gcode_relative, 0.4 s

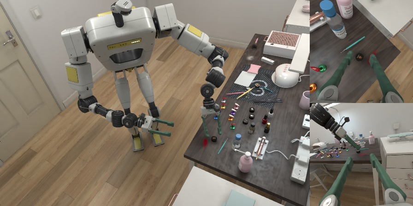R 617 129 830, 51 85 -8, 86 -51 0, 58. L 709 359 807, 57 -5 -82, -9 -100 0, 56. Camera 1503 -38 1927, -71 9 -69, 23 96 -12

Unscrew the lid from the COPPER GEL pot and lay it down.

T1 G91 G1 X-0.2 Y2.8 Z-0.2 A-0.2 B-0.4 C0.1 S54.9
